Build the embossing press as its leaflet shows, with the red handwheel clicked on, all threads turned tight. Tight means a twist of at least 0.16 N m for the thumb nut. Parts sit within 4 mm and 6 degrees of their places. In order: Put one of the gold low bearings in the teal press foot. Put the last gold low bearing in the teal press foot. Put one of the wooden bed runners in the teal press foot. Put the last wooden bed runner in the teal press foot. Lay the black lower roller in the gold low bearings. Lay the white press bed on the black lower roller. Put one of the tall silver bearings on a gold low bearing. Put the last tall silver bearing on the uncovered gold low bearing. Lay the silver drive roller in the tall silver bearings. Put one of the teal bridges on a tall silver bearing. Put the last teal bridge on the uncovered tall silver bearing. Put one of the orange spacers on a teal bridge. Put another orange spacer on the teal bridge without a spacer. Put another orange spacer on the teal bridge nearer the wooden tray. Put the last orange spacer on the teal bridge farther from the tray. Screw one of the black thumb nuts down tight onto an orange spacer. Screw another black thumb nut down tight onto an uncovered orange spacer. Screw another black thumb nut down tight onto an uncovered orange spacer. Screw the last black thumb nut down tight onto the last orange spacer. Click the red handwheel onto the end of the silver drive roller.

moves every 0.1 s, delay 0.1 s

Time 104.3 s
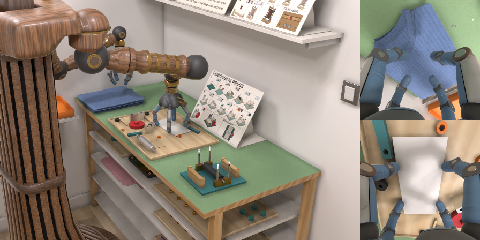C523 R491751811500600500401500513126t500429679i575501679m500575679r425500679e517644716 L415724907500600500563500422070t500545679i545500679m500455679r455500679e335691851

Rt500504500i494499500m500493500r507500500
Rt500508499i487499499m500487499r513500499
Rt500511498i483499498m500482498r518500498
hold
hold
hold
Rr514504499
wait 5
R500499499
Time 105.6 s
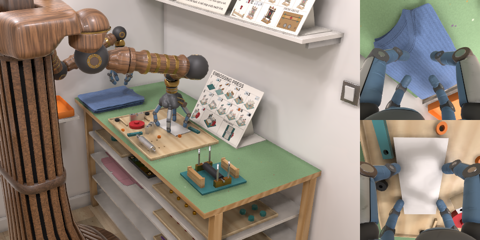C523 R491751811500600500401500513121t500430679i573504679m505571679r429496679e517644716 L415724907500600500563500422070t500545679i545500679m500455679r455500679e335691851

R500497499
R500496498
R500494498
R500492499
R500491499
R500490498e500494503
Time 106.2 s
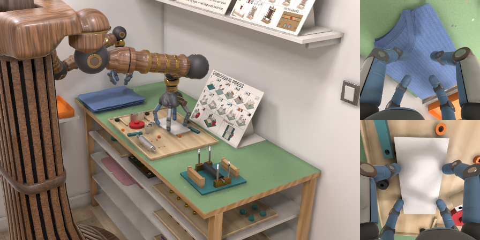C523 R491749811500600500401500513119t500431679i572505679m505570679r430495679e517643716 L415724907500600500563500422070t500545679i545500679m500455679r455500679e335691851

R500491498
R500494499
hold
hold
hold
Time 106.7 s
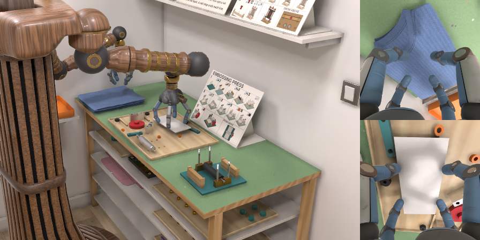C523 R491745811500600500401500513119t500431679i571506679m505569679r431495679e518640716 L415724907500600500563500422070t500545679i545500679m500455679r455500679e335691851

R499489498
R500479497500501500500
R502472493500503500500
R504469485500505500500e508482488
R509472471500510500500e513481473
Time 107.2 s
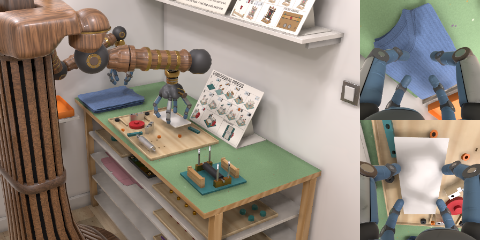C523 R492736809500600500401500516119t500431679i571506679m505569679r431495679e519636714 L415724907500600500563500422070t500545679i545500679m500455679r455500679e335691851

R515478458500515500500e515488461
R518484449500519501500e515490453
R519488444500520501500e513491449
R520490443499521501500e510494447
R519490444499521501500e507494445
